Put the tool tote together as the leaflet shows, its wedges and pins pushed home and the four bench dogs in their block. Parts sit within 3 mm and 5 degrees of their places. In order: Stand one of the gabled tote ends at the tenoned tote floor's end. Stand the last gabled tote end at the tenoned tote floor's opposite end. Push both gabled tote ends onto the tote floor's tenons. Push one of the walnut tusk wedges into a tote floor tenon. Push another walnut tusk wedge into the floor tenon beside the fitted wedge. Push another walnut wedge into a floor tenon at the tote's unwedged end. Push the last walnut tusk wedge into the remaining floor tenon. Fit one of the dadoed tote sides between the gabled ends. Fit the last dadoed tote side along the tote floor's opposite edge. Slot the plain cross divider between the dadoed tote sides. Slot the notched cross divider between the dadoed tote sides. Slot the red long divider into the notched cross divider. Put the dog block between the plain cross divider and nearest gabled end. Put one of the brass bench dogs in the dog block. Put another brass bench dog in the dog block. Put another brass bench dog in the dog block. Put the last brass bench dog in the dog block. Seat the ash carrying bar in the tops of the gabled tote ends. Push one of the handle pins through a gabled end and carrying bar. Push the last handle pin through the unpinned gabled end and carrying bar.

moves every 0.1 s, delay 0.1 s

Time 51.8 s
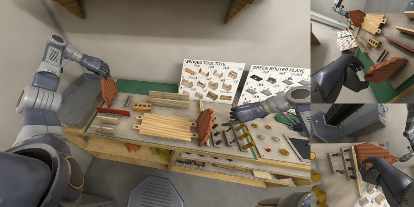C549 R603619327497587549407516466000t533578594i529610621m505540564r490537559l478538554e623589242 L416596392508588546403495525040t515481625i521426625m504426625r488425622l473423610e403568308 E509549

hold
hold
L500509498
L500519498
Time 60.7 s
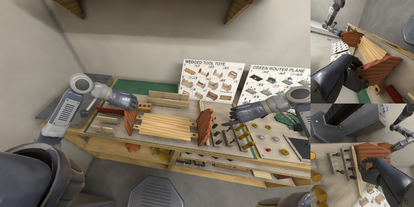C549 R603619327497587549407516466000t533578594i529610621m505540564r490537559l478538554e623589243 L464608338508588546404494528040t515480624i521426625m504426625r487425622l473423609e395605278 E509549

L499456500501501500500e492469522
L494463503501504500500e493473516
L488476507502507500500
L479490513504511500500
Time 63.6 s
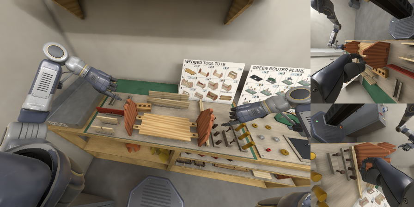C549 R603619327497587549407516466000t533578594i529610621m505540564r490537559l478538554e623589242 L445592351527582550421488561000t535419595i529388620m505460571r490463567l478463565e390587286 E509549

R498500499 L500501499t500502501m500499495l500500498
R491504500498502500500 L501511499t500502500l500500498
R482510501496503500500 L502524499
R473515503493505500500 L503536499e504521490
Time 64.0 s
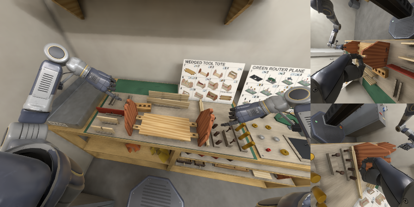C549 R601620327497588548407515467000t533578594i529610621m505540564r490537559l478538554e623590243 L445594351526582550421488561000t533422595i529390621m505460564r491463559l478463556e390588286 E509549

R467520504492507501500e496506511 L504545499e505524487
R470526503493506501500 L504549498e508527486
R477531501495505500500 L504550498e510527486
R487535500497503500500 L504550498e510525486
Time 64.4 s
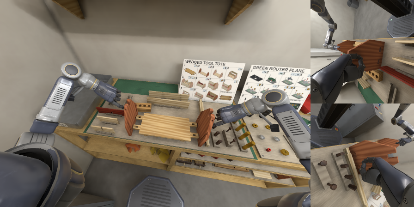C549 R589629329500593538404511473000t533578594i529610621m505540564r490537559l478538554e621593246 L447612351527582550421488561000t533422594i529390621m505460564r491463559l478463555e393599280 E509549

R495536499 L504550498500500501500e511523486
R499529499 L503549498e511520487
R501520499 L501545498e510517489
R500510499 L500535499e508513492
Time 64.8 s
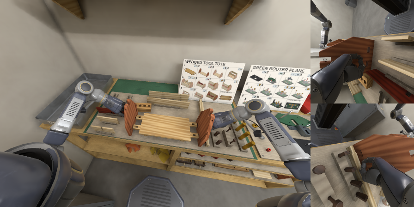C549 R586644329501594535404511476000t533578594i529610621m505540564r490537559l478538554e618600246 L449635351526582550422488561000t533422594i529390621m505460564r491463559l478463555e397609274 E509549

L500524499e506508495
L500512499
hold
R500500499
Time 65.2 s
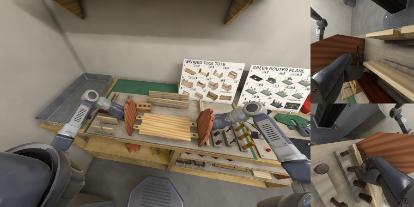C549 R586647329501594535404511476000t533578594i529610621m505540564r490537559l478538554e617601246 L449647351526582550422488561000t533422594i529390621m505460564r491463559l478463555e400613272 E509549

L499499499
L500499499
R497500499 L502499498
R494500500 L505499498
R493501500 L506500498
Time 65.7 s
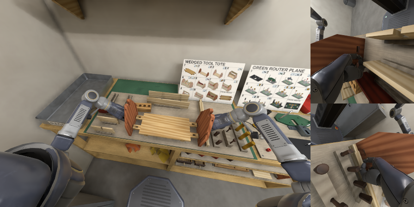C549 R585647329501594535404511476000t533578594i529610621m505540564r490537559l478538554e617601246 L449647351526582550422488561000t533422594i529390621m505460564r491463559l478463555e400613272 E509549

R493501500 L507500498
hold
hold
Ri499502499
